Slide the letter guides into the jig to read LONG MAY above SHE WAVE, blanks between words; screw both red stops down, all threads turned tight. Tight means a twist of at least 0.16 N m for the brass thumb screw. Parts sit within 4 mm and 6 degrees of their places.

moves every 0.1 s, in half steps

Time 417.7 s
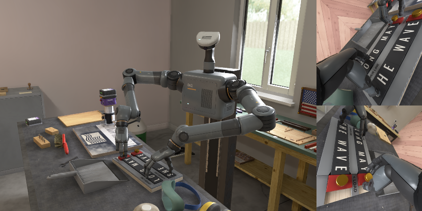C516 R456658579501600501502501400034t517521623i526572625m506572624r487540566e453573685 L500660535498600499599502516096t517509622i529394623m506393624r482393621e610590522

R494500498500440500500
R497500498500438500500 Lm500501502
R499500497501436498500e494532477
R501502498501434498500
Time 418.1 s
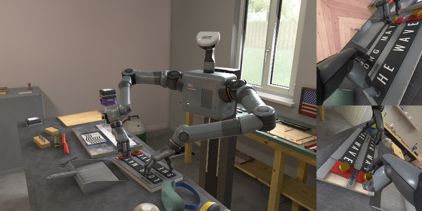C516 R455658579500600500551500414034t517521623i526572625m506573624r487540566e452573679 L500660535498600499599502516096t518509622i529394623m506393625r482393621e610590522

R500504500501422498500
R498502499500404500500
R498500496501392498500
R498500496503390499500e505528405
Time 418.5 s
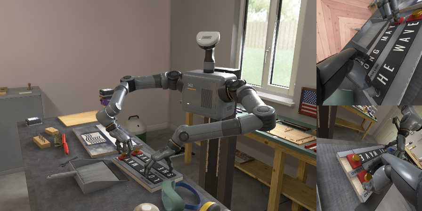C516 R455658579501600500595499468034t517521623i526572625m506573624r487540566e451582667 L500660535498600499599503516096t518509622i529394623m506393625r482393621e610589522

R497502498502392501500
R497502498502392501500e517506406
R497502498502390501500e522496406
R495502497501390503500
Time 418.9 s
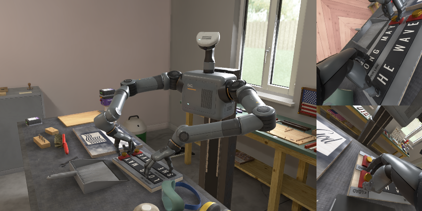C516 R455658579501600499589499546034t517521623i526572625m506573624r487540566e454584647 L500660535498600499599503516096t518509622i529394623m506393625r482393621e610590522

R495502497502390504500
R497502498502392504500e519494450
R497502498501392503500e512478460 Lm500501500
R495502497501392503500e508462474 Lm500501500
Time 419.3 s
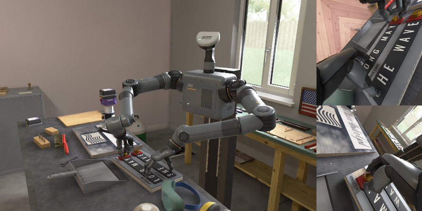C516 R455658579501600499529500596034t517521623i526572625m506573624r487540566e458583637 L500660535498600499599502516096t518509622i529394623m506393625r482393621e610590522

R497500498501410503500e503464485 Lm500500499
R498500496502436501500 Lm500500501
R498502499502466501500 Lm500500501
hold
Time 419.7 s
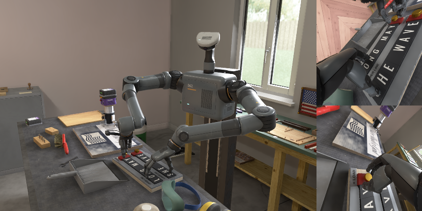C516 R455658579501600500489500599034t517521623i526572625m506573624r487540566e458578635 L500660535498600499599502516096t518509622i529394623m506393624r482393621e610590522

hold
R497502498
Lm500501501
hold
Lt500499500
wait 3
Rt500502500i500498500m500499500
Rt500507500i499493500m500493500
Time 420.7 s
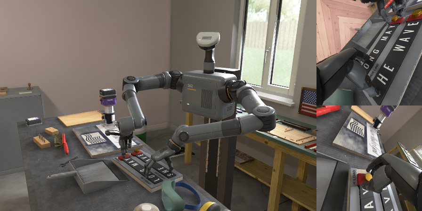C516 R455658578500600500489500599034t517522623i526571625m506572624r487540566e458578635 L500660535498600499599502516096t518508622i529394623m506393624r482393621e610590522

Rt500502500i500498500m500498500
Rt500505500i500498500m500498500r500500499 Lt499500500
Rt500502500i500496500m500497500r500500501
Rt500503500r500500501
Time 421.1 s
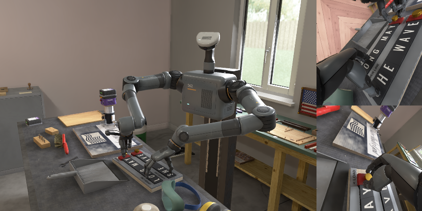C516 R455658578500600500489500599023t517527623i525566625m506567624r487540567e458578635 L500660535498600499599502516096t517509621i529394623m506393624r482393621e610590522

Rt500499500i500495500m500496500
Ri500499500m500498500
Rt500505499i500498499r500500499
Rt500510498i500496499m500498499r500500497
R499502497500502500500t501511497i500494498m500496498
R498502499500516500500t501508498i500495499m500497499r500500497 Lm500501502
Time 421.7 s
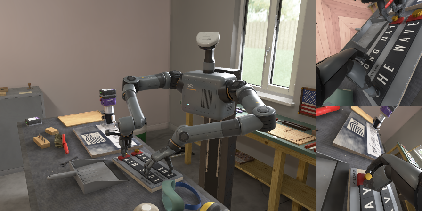C516 R455658578500600500489500599020t517528623i525564625m506565624r487540565e458578635 L500660535498600499599502516096t517509621i529394623m506393624r482393621e610590522

R497502501500538500500i500494499m500496499r500500497
R497502501500568500500r500500497e502506497
R497502501500594500500m500497499r500500497 Lt500503501m500501501
R498502499498606499500t501509498r500500497
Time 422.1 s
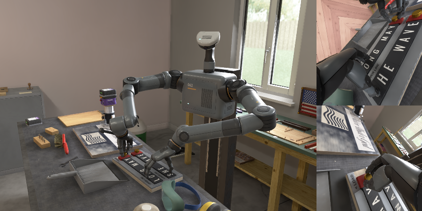C516 R455658579500600500526500596019t517528623i525563625m506564624r487540561e459579635 L500659535497600499599503516096t517509622i529394623m506393625r482393621e610589522

R498502499499608497500t501511498m500496499e486508532 Lt500503500m500501500
R497502501499608497500t501512497i500494498m500496498r500501498
R498502499500608500500i499493498m500495498r500501498e477494564 Lt500503499
R498502499500608500500t502512497
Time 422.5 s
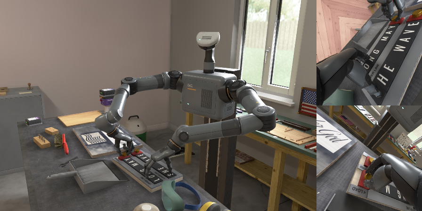C516 R455658579500600500592500539019t516529623i525563625m506564624r487541558e455580644 L500660535497600499599503516096t517511622i529394623m506394625r482393621e610590522

R498502499500608500500r500501499e478482587 Lt500503499
R498502499498610499500 Lt500503499m500500501
R498502499498608499500e488470593 Lt500503499m500499500
R498502499500608500500 Lt500503499
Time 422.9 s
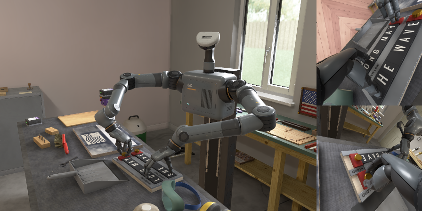C516 R455658579500600501592500461019t517529623i525564625m506564624r487542557e451576663 L500660535498600499599503516096t517513622i529394623m506393625r482393621e610590522

R498504499499606502500
R498502499497588501500e506456559
R498502499497566501500
R497504498499556502500e506460516 Lt500500499m500501501
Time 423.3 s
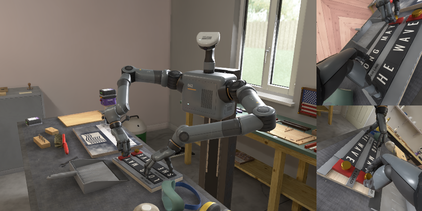C516 R455658579500600500549500413018t517529623i525564625m506564624r487542557e452567675 L500660535498600499599503516096t517514621i529394623m506392624r482393621e610590522

R497504498500554500500
R496502499500550500500
R498502499500546500500 Lt500499501
R498504499500546500500e501532532
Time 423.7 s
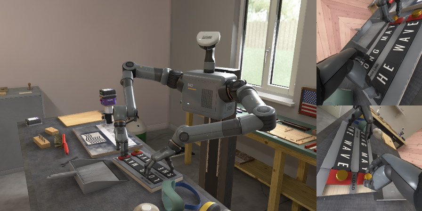C516 R456658579500600501514501401019t517529623i525564625m506564624r487542557e453562678 L500660535497600499599503516096t517514621i529394623m506392624r482393621e610590522

R498504499500546500500t501510498m500496499r500501499 Lm500502501
R498504499500552500500t501508498i500494498m500497499
R498504499500568500500t501509498m500496499 Lt500498501
R497504498500586500500t501512497i499492498m500495498
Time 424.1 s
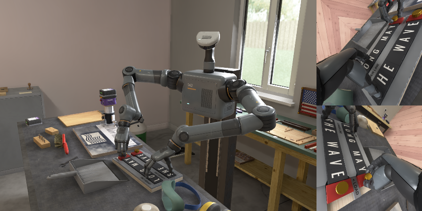C516 R456658579501600501474501403019t517529623i525564625m506564624r486543556e453571683 L500660535497600499599503516096t517514622i529394623m506393624r482393621e610589522

R497504498500600500500e493544474 Lm500501502
R497504498500606500500
R497504498499610502500
R497502498500610500500e496540416
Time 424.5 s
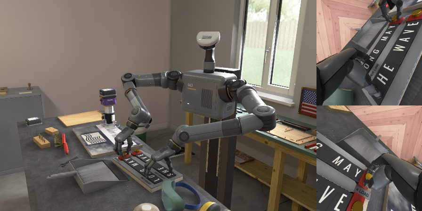C516 R456658578501600499415501448018t517529623i525564625m506564624r486543556e451581675 L500660535497600499599503516096t517513622i529394623m506393625r482393621e610589522

R495504497502610501500
R497504498503610499500
R497502498503608499500e516542415 Lm500502500
R497504498503606499500
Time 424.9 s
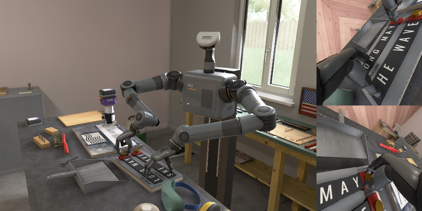C516 R455658578501600499401501516018t517528623i525563625m506564624r486543556e453590657 L500660535497600499599503516096t517513622i529394623m506393625r482393621e610590522

R498504499502586501500e516514436
R498502499500560500500e507486457
R498502499501532498500 Lt501499500
Rt502511497i500494498m500497499
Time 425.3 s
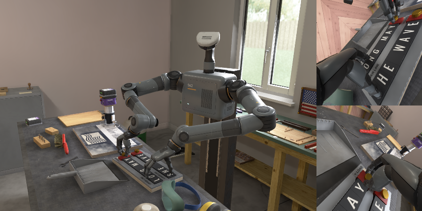C516 R455658578500600499425501566018t516528623i525563625m506564624r486543556e455590647 L500660535497600499599503516096t517513622i529394623m506393624r482393621e610590522

Rt502508498i500495498m500498499
R498502499500500500500
hold
Lt500498501
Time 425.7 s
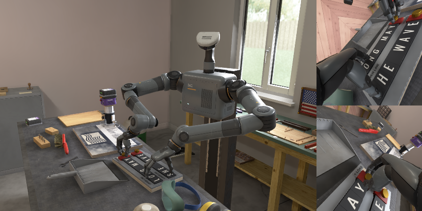C516 R455658578501600500427501568019t517528623i525564625m506564624r486543556e455590647 L500660535497600499599503516096t517513622i529394623m506393624r482393621e610590522

Lt500497501m500501501
hold
Ri500495499 Lt501496501
R498502499500498500500t501503500i500498500m500499500
R498502499500496500500t500499500i500501500m500501500
R498502499500494500500t500499500
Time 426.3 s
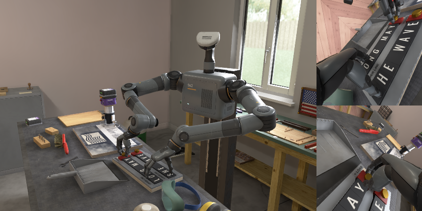C516 R455658578501600500426501567021t517528624i525564625m506565624r486543556e455590647 L500660535498600499599503516096t517512622i529394623m506392624r482393621e610590522

R497502498500490500500t500498500i500501500m500502500 Lt501497501
R497502498500480500500t500498500i500502500m500503500e494484508 Lt501496501m500502502
R498502499500466500500t500496500i500504500m500504500
R499502497500440500500t500495500i501506500m500504500r500498504 Lt500496500
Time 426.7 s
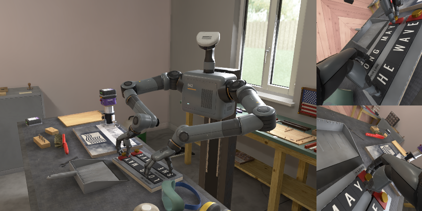C516 R455658578500600500413501550028t517524624i525568625m506569624r486543556e454588649 L500660535497600499599503516096t518510622i529394623m506393625r482393621e610590522

R498502499501414498500t500497500m500504501r500499505 Lt500498500m500502501
R498502499500398500500r500500506e484462571 Lt500498500
R500502500500392500500r500499506
R500502500500392500500r500499505
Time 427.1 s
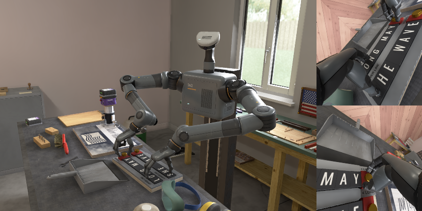C516 R456658578501600501403501477033t517522624i526572625m506572625r487541564e451581663 L500660535497600499599503516096t518509622i529394623m506393625r482393621e610590522

R500502500500392500500
R498500499498392499500r500500502e505460583 Lt500499500
R497500501499392497500 Lm500502500
R497500501498396499500
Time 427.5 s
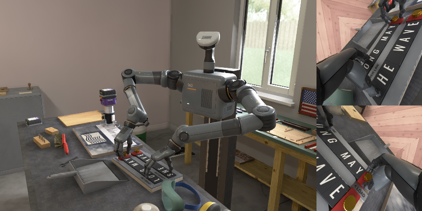C516 R456658579501600501440501420034t517522624i526572625m506572625r487541567e452573679 L500660535497600499599503516096t518509622i529394623m506393625r482393621e610589522

R497502501499404497500 Lm500501500
R497500498499418497500e503450495
R495498497498442499500
R495500497500462500500
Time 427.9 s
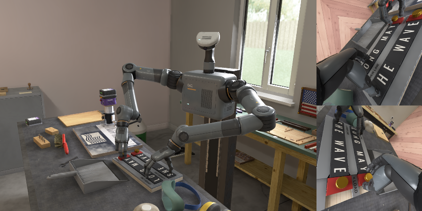C516 R456658579501600500496500400034t517522624i526572625m506572625r487541567e453565680 L500660535498600499599502516096t517509622i529394623m506393624r482393621e610590522

R497502498500468500500
R497500498500468500500 Lm500502501
R496500499500470500500
R497500498502470501500 Lm500502502
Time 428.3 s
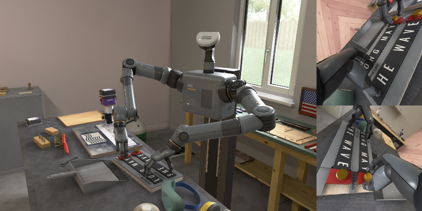C516 R455658579500600500521500402034t517522624i526572625m506572625r487541567e453556674 L500660535498600499599502516096t517509622i529394623m506393624r482393621e610590522

R498502499502462501500
R500504500503450499500e489556509
R499502502501440498500
R497502501501434498500
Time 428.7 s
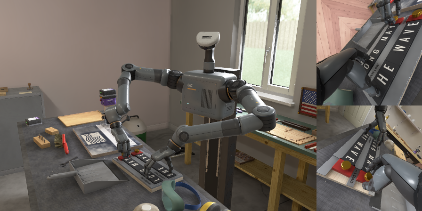C516 R455658579500600500556500417034t517522624i526572625m506572625r487541567e452564674 L500660535498600499599503516096t517509622i529394623m506393625r482393621e610590522

R499500497501418498500
R499502497501402498500e497540433
R498502496500394500500
R496502495500392500500
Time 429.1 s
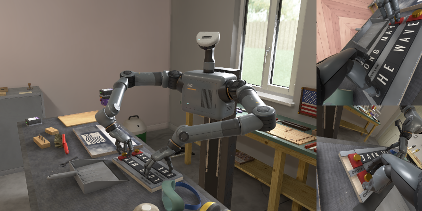C516 R455658579500600500594500465034t517522624i526572625m506572625r487541567e451573661 L500660535497600499599503516096t517509622i529394623m506393625r482393621e610590522

R497502498502392501500e515526405 Lm500501500
R497502498502392501500
R495502497501392503500e525502416
R497504498501390503500
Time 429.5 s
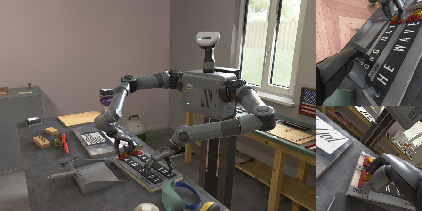C516 R455658579501600499586499551034t517522624i526572625m506572625r487541567e455578643 L500660535498600499599502516096t517509622i529394623m506393624r482393621e610589522

R495500497502390504500e524494442
R495500497502390504500
R495500497502392504500e513488473 Lm500501501
R498502496501396503500
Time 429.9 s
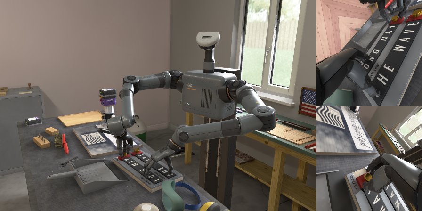C516 R455658579502600500533499594034t517522624i526572625m506572625r487541567e459577634 L500660535498600499599502516096t517509622i529394623m506393624r482393621e610590522

R498502496501418503500e501480496
R497500498501446503500
R497500498499474502500
R497502498
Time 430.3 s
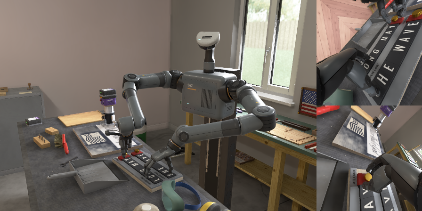C516 R455658579501600500489500599034t517522624i526572625m506572625r487541567e459574634 L500660535498600499599502516096t517509622i529394623m506393624r482393621e610590522

R497502498500498500500
hold
hold
R498502499 Lm500501502
hold
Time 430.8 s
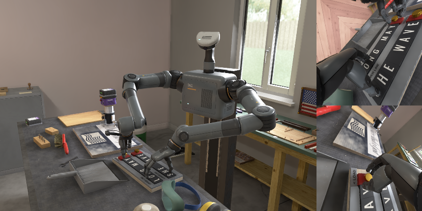C516 R455658579501600500489500599034t517522624i526572625m506572625r487541567e459574634 L500660535498600499599502516096t517509622i529394623m506393625r482393621e610590522

hold
Lt500502501m500501501
Lt500502500
Lt500502499
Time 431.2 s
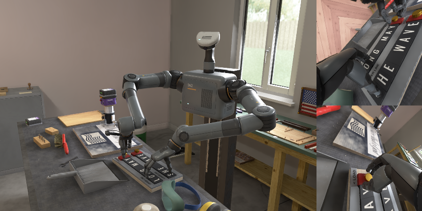C516 R455658579501600500489500599034t517522624i526572625m506572625r487541567e459574634 L500659535497600499599503516096t518510623i529394623m506394625r482393621e610590522

Rt500505500i499494500m500494500
Lt499502499
Rt500505500i499494500m500494500 Lm500501500
Rt500504500i500495500m500495500 Lm500501500
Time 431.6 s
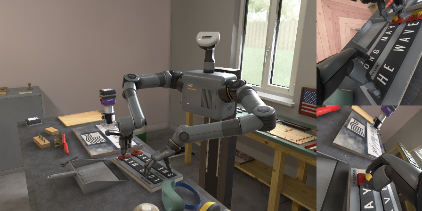C516 R455658579501600500489500599023t517526624i525566625m506566625r487541567e459574634 L500660535497600499599503516096t517512622i529394623m506393625r482393621e610590522

Rt500504500 Lt500502500m500501500
Rt500502499i500497499m500498499
Rt501507498i500496498m500497498r500500498 Lm500500501
Rt501512497i500494498m500494497r500500497
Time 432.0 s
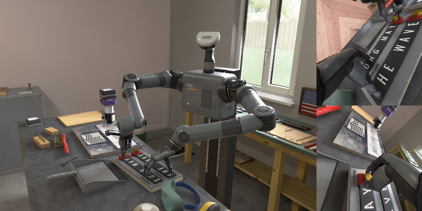C516 R455658579501600500489500599020t517528623i525564625m506564625r487541566e459574634 L500660535498600499599503516096t517513622i529394623m506393624r482393621e610590522

R499502497500510500500t501512497i499494498r500500497
R498500499500528500500t501512497i499493498m500494498r500500497
R498500499500550500500t501512497r500500497
R498502499500574500500r500500497
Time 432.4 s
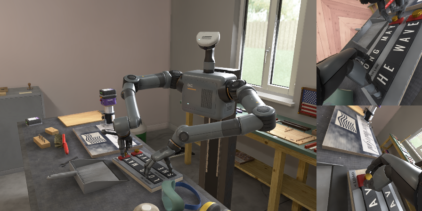C516 R455658579500600500516500599019t517528623i525563624m506564625r487541562e459576633 L500660535497600499599503516096t517513622i529394623m506393625r482393621e610590522

R498502499500592500500r500500497e496512509
R498502499500598500500
R498502499500598500500r500501497e487502527
R498502499501598498500 Lt500500499
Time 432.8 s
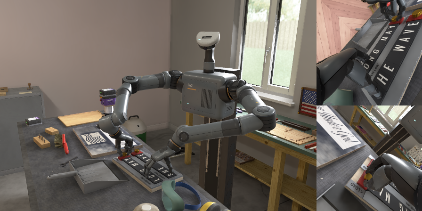C516 R455658579500600500577500563018t517529623i525563624m506564625r487541558e457577637 L500660535497600499599503516096t517513622i529394623m506393625r482393621e610590522

R498502499498598499500
R498502499498596499500r500501499e476488568 Lt500501499
R498502499500596500500 Lt500501500
R498502499500598500500e484476578 Lt500500501
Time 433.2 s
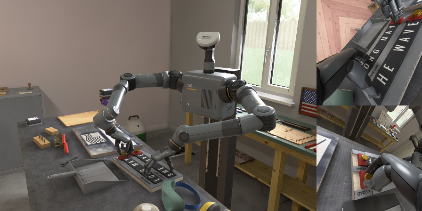C516 R455658579500600501600500496018t517529623i525563624m506564625r486542557e453576650 L500660535497600499599503516096t517514621i529394623m506393625r482393621e610590522

R498502499498598499500 Lt500499501
R498502499498598499500 Lt500498501
R498502499500596500500e499464574
R497502498500594500500
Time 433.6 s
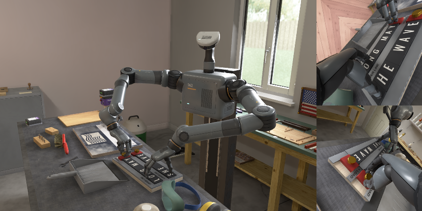C516 R455658579500600501572501431018t517529623i525563625m506564625r486542557e451569667 L500660535498600499599503516096t517513622i529394623m506393625r482393621e610589522

R497502498499586502500e508446542
R497502498499566502500
R498502499498542499500
R497502498498520499500t502510497
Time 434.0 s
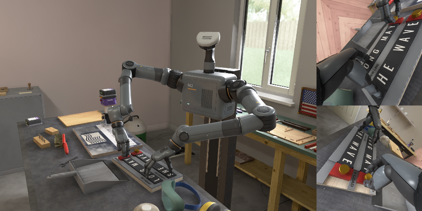C516 R456658579501600500539500408018t517529623i525563625m506564625r486542557e453560673 L500660535498600499599503516096t517513622i529394623m506392625r482393621e610590522

Lm500502501
Rt501511497
Rt501512497
Rt500507498i500496499m500496499
R497502501502498501500t500501500i500499500m500499500
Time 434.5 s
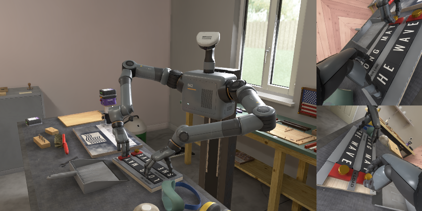C516 R456658579500600500536500407019t517528623i525564625m506564625r486542557e453560673 L500660535497600499599503516096t517513622i529394623m506393625r482393621e610590522

R497502501502494501500t500499500i500501500m500501500
R498502499500490500500t500498500i500501500m500501500
R498504499501484498500t500498500i500502500m500502500
R497504501501472498500t500497500i500502500m500503500
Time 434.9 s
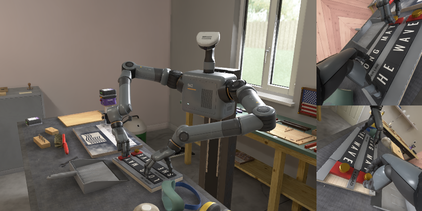C516 R455658579500600500545500411024t518526623i525566625m506566625r486542557e452561673 L500660535497600499599503516096t517513622i529394623m506393625r482393621e610590522

R498502499500454500500t500495500i501507499m500508499r500499503
R498502499500430500500i501505499r500499505e493536467 Lt501500500
R497502498501412498500t499498500i500504500m500504500r500499505
R498500496501404498500r500499505
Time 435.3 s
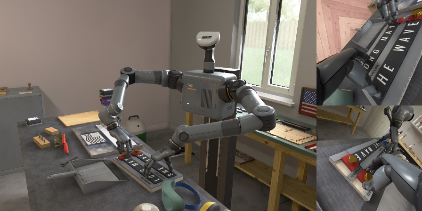C516 R455658579500600500580500439034t517522623i526572624m506573624r487541561e451569667 L500660535498600499599503516096t517513622i529394623m506393625r482393621e610590522

R498502496500402500500m500499500r500499505e504532421
R497502498502402501500m500499500 Lt500499500
R497500498502402501500
R498500496502404501500r500500501
